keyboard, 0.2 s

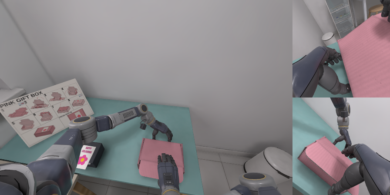R 69 587 168, 5 94 34, -2 -34 94, 96, tips 16 -12 123, 21 106 124, 4 106 125, -12 107 122, -28 104 102. L 95 667 357, 9 94 -32, -99 13 10, 69, tips 15 -5 124, 21 -89 125, 4 -89 125, -12 -90 122, -27 -90 109. Base. Camera 1447, 0 66 75, 100 0 0

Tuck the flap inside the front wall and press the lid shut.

R> k1
